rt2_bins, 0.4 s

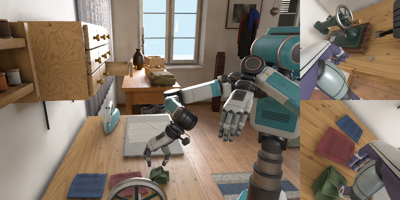R 604 -315 74, -5 -5 -100, 67 -75 0, 42, tips 15 19 122, 21 76 123, 4 76 123, -12 76 119, -28 78 107. L 515 -78 265, 0 0 -100, -100 0 0, 93, tips 15 10 122, 21 -103 119, 4 -105 123, -13 -106 119, -28 -102 98. Camera 1149 123 570, -72 -62 -31, -65 76 0

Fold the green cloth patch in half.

0 129 128 125 124 122 137 65 128 117 128 128 137 128 128 140 128 128 139 128 128 137 125 128 128 128 128 128 128 0 128 128 128 128 128 128 128 128 128 128 128 128 128 128 128
